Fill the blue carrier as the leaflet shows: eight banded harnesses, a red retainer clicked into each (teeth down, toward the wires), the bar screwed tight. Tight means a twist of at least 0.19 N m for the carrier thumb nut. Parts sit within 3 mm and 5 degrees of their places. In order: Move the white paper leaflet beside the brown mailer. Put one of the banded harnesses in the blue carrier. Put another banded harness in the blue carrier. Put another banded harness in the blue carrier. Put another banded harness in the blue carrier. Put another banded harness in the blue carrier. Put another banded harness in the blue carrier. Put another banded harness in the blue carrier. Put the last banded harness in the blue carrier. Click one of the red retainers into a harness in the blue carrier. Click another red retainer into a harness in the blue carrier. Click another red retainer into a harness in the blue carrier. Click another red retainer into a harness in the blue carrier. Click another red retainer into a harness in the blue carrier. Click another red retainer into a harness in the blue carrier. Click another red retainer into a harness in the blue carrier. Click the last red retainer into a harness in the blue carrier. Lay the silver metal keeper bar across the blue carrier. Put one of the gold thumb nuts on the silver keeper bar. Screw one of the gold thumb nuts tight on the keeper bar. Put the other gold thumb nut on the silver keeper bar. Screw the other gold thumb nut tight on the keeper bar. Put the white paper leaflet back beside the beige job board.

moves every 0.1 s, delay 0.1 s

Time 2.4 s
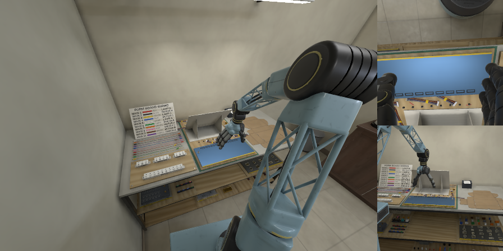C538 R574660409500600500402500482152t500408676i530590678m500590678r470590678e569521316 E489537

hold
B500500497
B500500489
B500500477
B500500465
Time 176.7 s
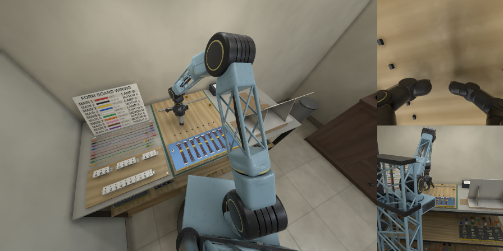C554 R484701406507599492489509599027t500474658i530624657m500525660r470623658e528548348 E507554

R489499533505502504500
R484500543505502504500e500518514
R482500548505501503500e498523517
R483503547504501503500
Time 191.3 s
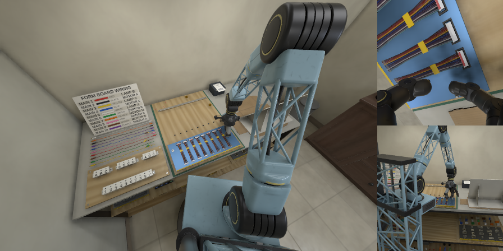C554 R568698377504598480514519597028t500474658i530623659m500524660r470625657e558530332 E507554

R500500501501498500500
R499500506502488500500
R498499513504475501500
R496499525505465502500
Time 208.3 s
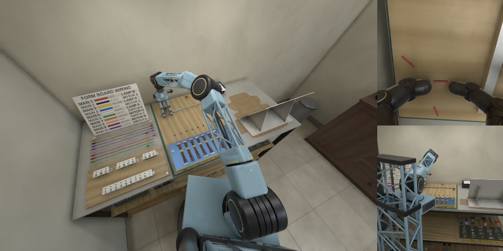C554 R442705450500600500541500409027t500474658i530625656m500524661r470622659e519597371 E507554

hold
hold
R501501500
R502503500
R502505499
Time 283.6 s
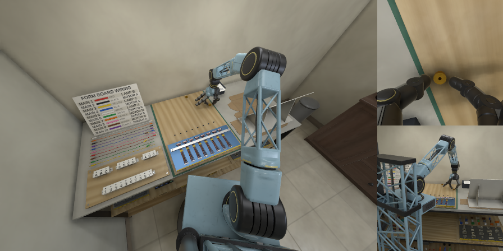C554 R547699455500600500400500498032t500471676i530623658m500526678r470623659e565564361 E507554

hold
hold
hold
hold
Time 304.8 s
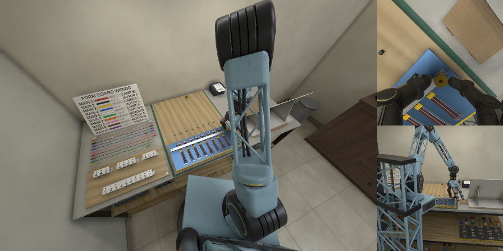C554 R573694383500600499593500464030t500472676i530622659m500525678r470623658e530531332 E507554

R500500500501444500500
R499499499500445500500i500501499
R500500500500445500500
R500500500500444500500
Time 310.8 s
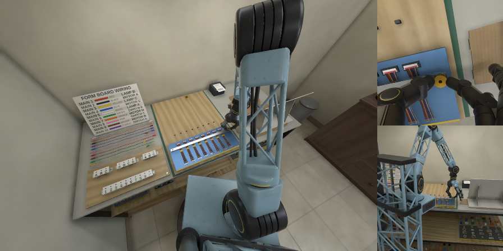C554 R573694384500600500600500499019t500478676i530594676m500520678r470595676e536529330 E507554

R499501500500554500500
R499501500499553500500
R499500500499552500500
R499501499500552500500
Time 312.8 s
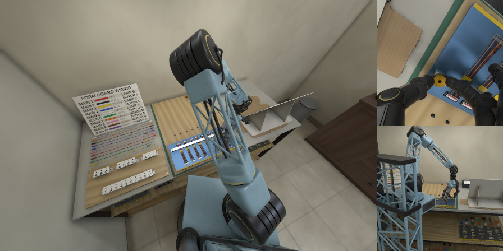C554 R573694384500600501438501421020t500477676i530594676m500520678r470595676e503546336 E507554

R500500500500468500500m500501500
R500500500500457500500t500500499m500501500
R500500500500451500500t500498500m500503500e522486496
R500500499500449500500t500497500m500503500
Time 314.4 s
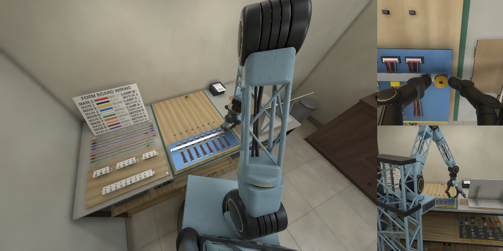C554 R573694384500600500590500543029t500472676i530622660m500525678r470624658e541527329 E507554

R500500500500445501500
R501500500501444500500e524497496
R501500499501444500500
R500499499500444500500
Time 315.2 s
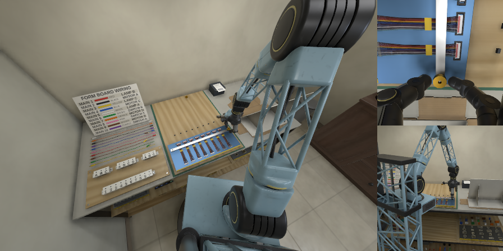C554 R573694384500600500457500591029t500472676i530622660m500525678r470624657e561525326 E507554

R501500500500444500500
R501500500500445500500
R500500500500445500500
R500500500500445500500
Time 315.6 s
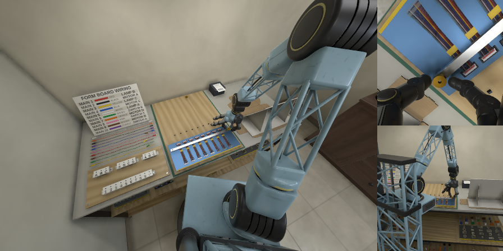C554 R573694383501600500406501534029t500472676i530622660m500525678r470624657e572525324 E507554

R500500500500444500500
R500500500500444500500e525504496
R500500500500445500500
R500500500500445500500
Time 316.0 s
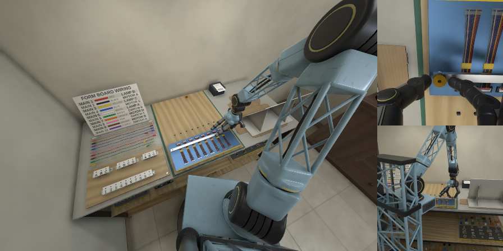C554 R573694384501600500410501457029t500472676i530622660m500525678r470624657e582527322 E507554

R501500500500445500500
R501500499500444500500
R500500500500449501500
R500500500500460500500
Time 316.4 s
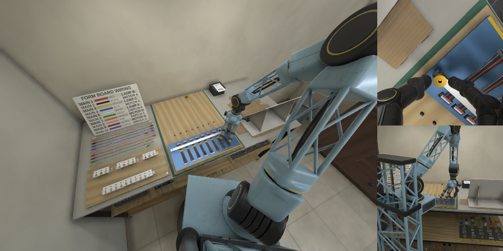C554 R573694384501600500466500406029t500472676i530622660m500525678r470624657e593529320 E507554

R500500500500474500500
R499500500500487500500
R500500500500495500500
hold
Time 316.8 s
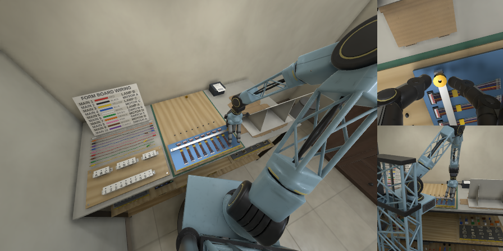C554 R573694383500600500508500400029t500472676i530622660m500525678r470624657e600532319 E507554

R499500500
hold
hold
R500500500500502501500t500502500i500503497
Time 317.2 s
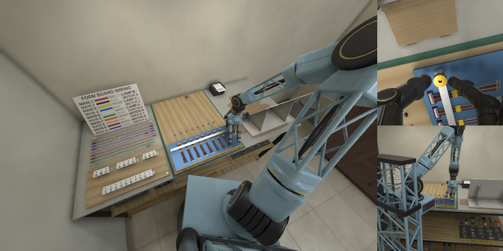C554 R573694384500600500509500400029t500472676i530622660m500525678r470624657e600532319 E507554

R500500500500505501500t500505500m500496501
R500500500500512500500t500506500
R500499500500520500500t500506500m500495500
R500499499500535500500t500501500m500498500
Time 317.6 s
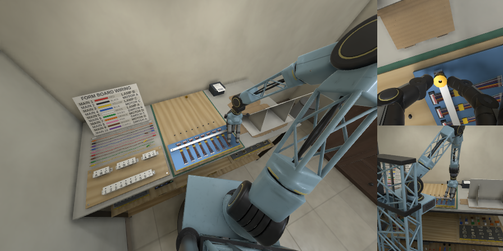C554 R573694384500600500498500400023t500476676i530621660m500523679r470624657e599532319 E507554

R501500499500548500500t500503498i500503497m500493497r500499501
R500500499500555500500t500507497i500499500m500488495r500493506e468490505
R500500500499556500500t500511496i500495504m500484494
R500499500500556500500i500494505m500486495r500492506
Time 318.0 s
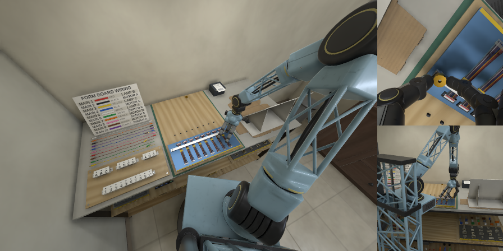C554 R573694383500600501437500422021t500476676i530617663m500521678r470620661e590528320 E507554

R500499500500556500500i500495504r500492506
R500499499500556500500i500496503r500492506
R500499499499556500500r500492505
R499499499499555500500i500497502r500492505
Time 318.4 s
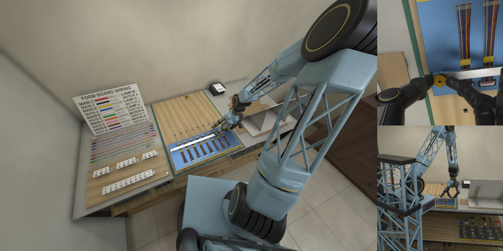C554 R573694384500600501400500490020t500477676i530611669m500521678r470611668e579526322 E507554

R499499499500555500500r500492505
R499500499500556500500r500492505
R499499499500556500500
R499499499499556500500i500499501
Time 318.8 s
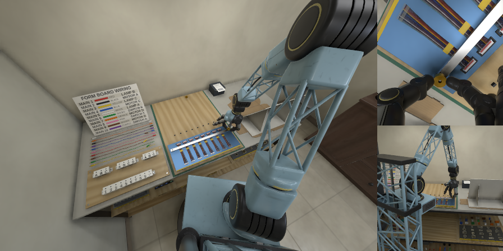C554 R573694384500600500423500564020t500477676i530608670m500521678r470601674e569525324 E507554

R499499499500556500500
R499500499500556501500e473501504
R499500499500555501500
R499500500499555500500
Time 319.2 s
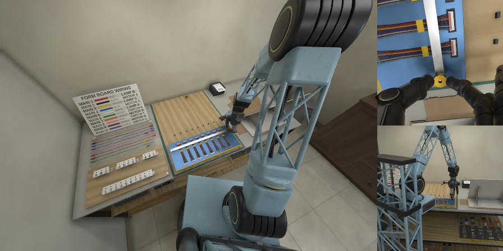C554 R573694384500600500491500600020t500477676i530606672m500521678r470599675e559525326 E507554

R498499500499556500500
R498500500500556500500
R499500500500556500500
R499500500499555500500
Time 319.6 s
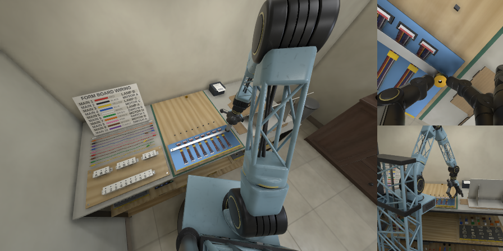C554 R573694384500600500564500577020t500477676i530606672m500521678r470599675e549526328 E507554

R498500500499555500500
R499500500500556500500
R499500500500554500500
R499500500500545500500
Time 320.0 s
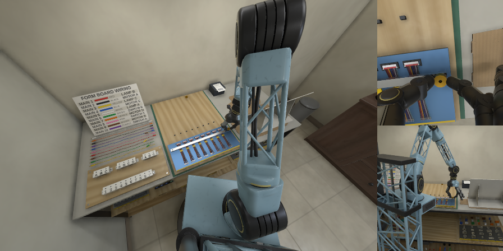C554 R573694384500600500600500509020t500478676i530606672m500521678r470599675e538528330 E507554

R499500500500534500500
R499500500500519500500
hold
hold
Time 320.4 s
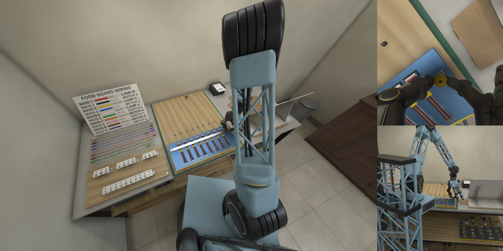C554 R573694384500600500595500468020t500478676i530606672m500522678r470599675e531530331 E507554

hold
Rt500504499m500492498
Rt500499500i500501500m500499500
R499500500500500500500m500501500
Rt500499500
Rt500499500i500500501
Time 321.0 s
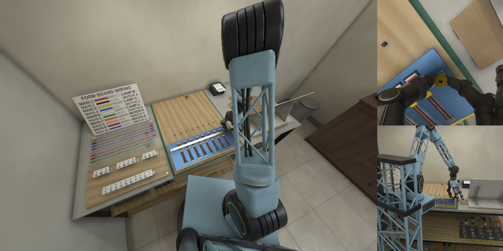C554 R573694384500600500595500468023t500477676i530605672m500523679r470599675e531530331 E507554

Rt500498500i500498502m500500499
Rt500497500i500499501m500502500
Rm500502500
Rm500501500
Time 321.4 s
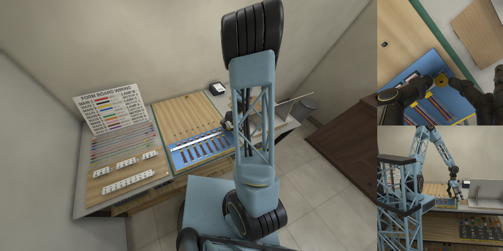C554 R573694384500600500595500468028t500474676i530605673m500526678r470599675e531530331 E507554

Ri500503498r500503498
R501501500t500499500i500508495m500499500r500514491
R501502500i500514490r500516490
R500502500i500511492r500516489
Ri500507495r500513490
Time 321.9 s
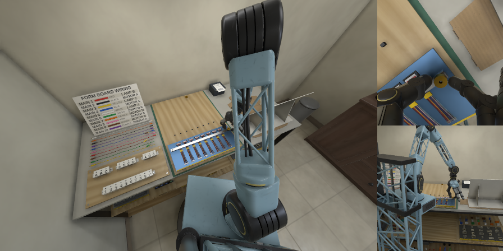C554 R573694384500600500595500468029t500473676i530614666m500525678r470613667e531530331 E507554

Ri500506495
R500500499i500506495r500506495
hold
Ri500505496r500501499
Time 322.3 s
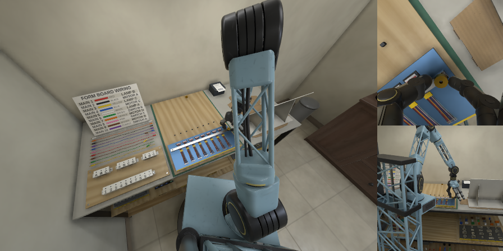C554 R573695383500600500595500468029t500473676i530621661m500525678r470624658e531530331 E507554

Ri500503497
R501500500t500504500m500496500
Rt500505500m500494500r500501499
R501501500t500505500
Rt500502500m500500499
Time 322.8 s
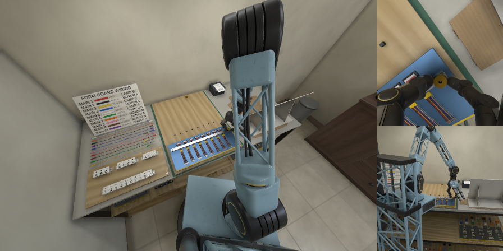C554 R573695383500600500595500468023t500476676i530621660m500522679r470625657e531530332 E507554

Rt500508497i500502498m500486495r500497502
Rt500517493i500498501m500473488r500493506
R501500500499503500500t500523489i500495504m500464482r500493506
R500500500499508500500i500494505m500465483r500492506
R500499500500519500500t500523490i500495504r500492506
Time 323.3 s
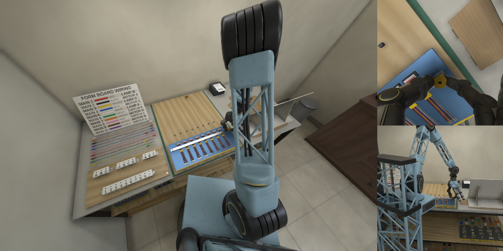C554 R573695383500600500594500466019t500478675i530614666m500520677r470618662e531531332 E507554

R500499499500533500500t500522491i500496503r500492506
R500499499500544500500r500492505e474510504
R500500499500548500500i500497502r500492505
R500500499500541500500r500492505
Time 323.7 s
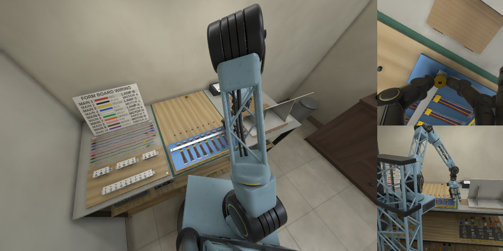C554 R573695383500600500568500426018t500478675i530610669m500520677r470608670e525533333 E507554

R501500500500528500500r500492505
R501499500500516500500
hold
hold
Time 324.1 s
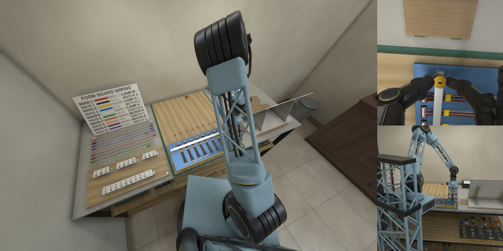C554 R573695383500600500537500407018t500478675i530608670m500520677r470600675e518536334 E507554

hold
R501500499499520500500
R501500499499539500500i500499501r500499500
R500500499500539500500
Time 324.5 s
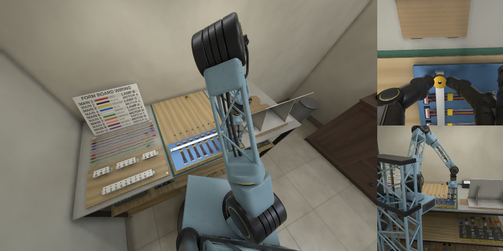C554 R573695384500600500521500402018t500478675i530608670m500519677r470599675e517537335 E507554

R501500499500526500500
R501500499500513500500t500523490i500500499r500498501
hold
hold
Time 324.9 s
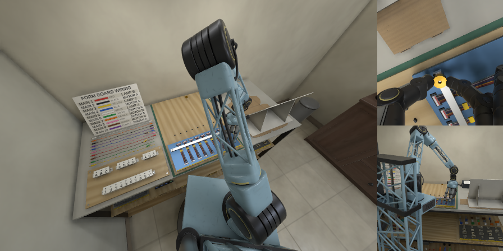C554 R573695383500600500489500401019t500478676i530604673m500520677r470597676e511541336 E507554

hold
R500500500
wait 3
Rt500515494i500504498m500477491r500499500
Rt500504499i500501499m500494499r500499500
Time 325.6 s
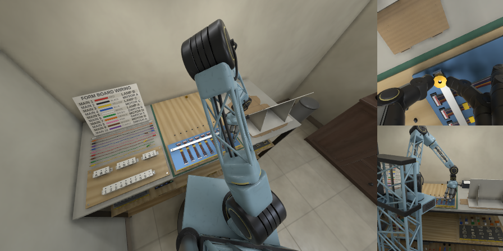C554 R573695384500600500490500401019t500478675i530602674m500520677r470596676e511541336 E507554

Rt500499500i500499500m500500499r500501500
Ri500499501m500500499r500501500
Rt500499500m500500499
hold
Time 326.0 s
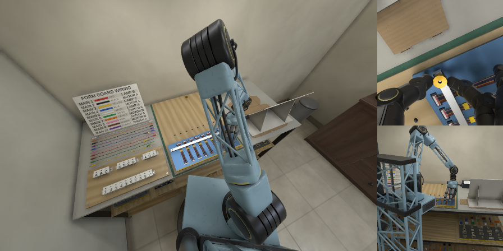C554 R573695384500600500489500401023t500476676i530602674m500522678r470596676e511541336 E507554

Rt500498500i500503498m500502500r500505497
Rt500498499i500504498
Rt500498499m500502500r500504498
Rt500499500i500505497r500506497
R500500500500496500500i500508495r500514491
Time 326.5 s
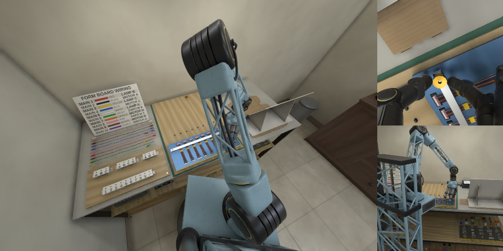C554 R573695384500600500489500401027t500474675i530606672m500524678r470601674e511541336 E507554

R501499499500485500500i500514489r500516489
R501499499500472500500i500510493r500516489
R501499499500464500500i500511491r500511492
R500500500500460500500i500508494r500506495
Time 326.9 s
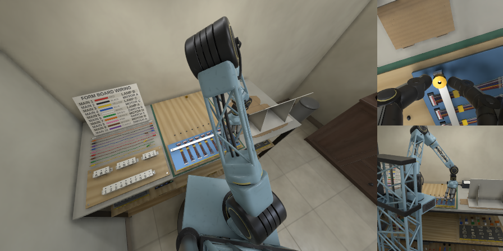C554 R573695383500600500508500400028t500473676i530616664m500524678r470617663e514539335 E507554

R500500500500457500500r500503497
R501500500501456500500
R500499500501457500500i500501499r500505496
R500499500500460500500i500502498
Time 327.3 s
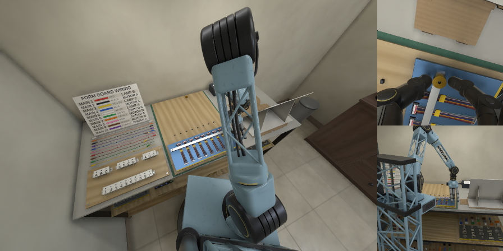C554 R574695383500600500563500422028t500473676i530623659m500524678r470621660e523534333 E507554

R500499500500463500500r500503497
R500500500500470500500
R500500500500483500500i500503497
R500500500500494500500
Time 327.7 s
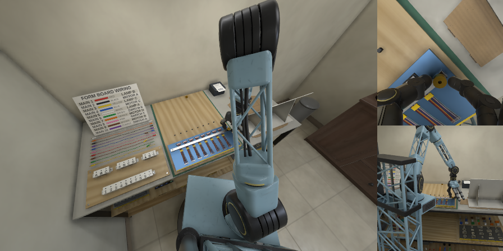C554 R574695383500600500593500463028t500473676i530622659m500525678r470625657e531531332 E507554

hold
hold
hold
hold
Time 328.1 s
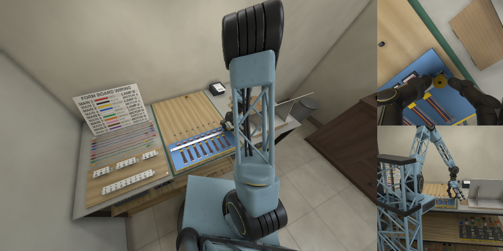C554 R574695383500600500595500469028t500473676i530622659m500525678r470625657e532531332 E507554

R499499499t500502500i500502498m500499500
Rt500505500m500496500
hold
Rt500505500m500496500
Rt500503499m500495499r500499501
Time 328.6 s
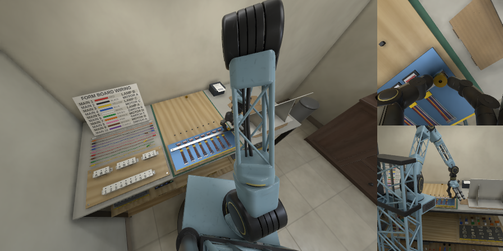C554 R573695383500600500595500468023t500476676i530621660m500522678r470625657e532530331 E507554

R500500500500501500500t500512495i500500499m500482493r500494505
R500500500500505500500t500520491i500496503m500470486r500493506
R500500500500510500500t500523490i500493505m500467483r500492506
R500500500500512500500i500494504m500467484r500492506
R500499500500512500500i500497502r500492506e491503502
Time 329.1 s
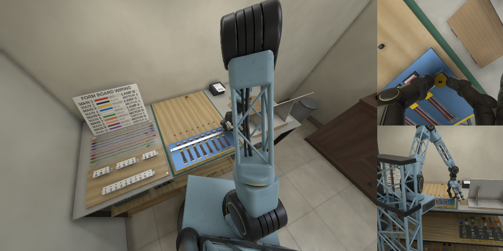C554 R573695383500600500593500462018t500478675i530613667m500520677r470618662e531531332 E507554

R500499500500512500500i500499500r500492505
R500500500500513500500r500492505
R500499500500509500500r500492505
Rr500492505
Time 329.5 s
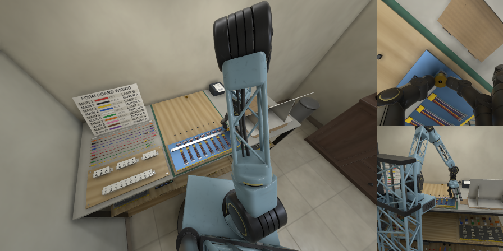C554 R573695383500600500585500447017t500479675i530604673m500519677r470608669e527532332 E507554

Ri500505497r500492504
hold
Rr500495502
hold
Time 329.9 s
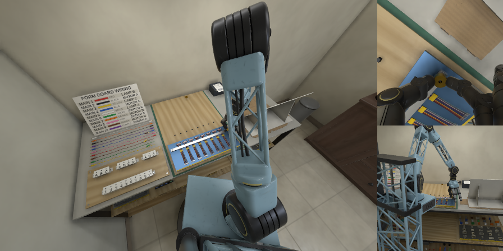C554 R573695383501600500583499445017t500479675i530605672m500519677r470598675e527532332 E507554

hold
R500499499
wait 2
R500499499500507501500
R500499499500513501500
R500499500500515500500
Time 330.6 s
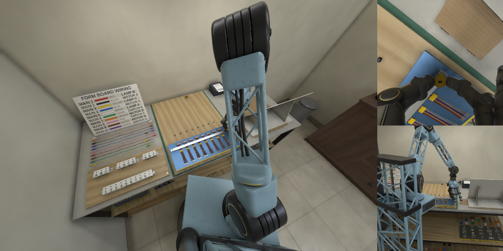C554 R573695383500600500582500442017t500479675i530607671m500519677r470596676e527532332 E507554

R500499500500514500500
R500499500500510500500
hold
hold
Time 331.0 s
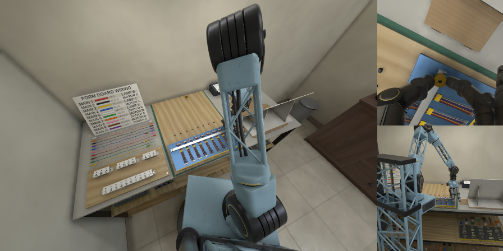C554 R573695383500600500570500429018t500479675i530607671m500519677r470596676e524533333 E507554

Rt500516493m500475489r500499501
Rt500506498m500491497r500499500
Rt500499500m500500501r500500499
Rm500501500r500501500
Rr500501500
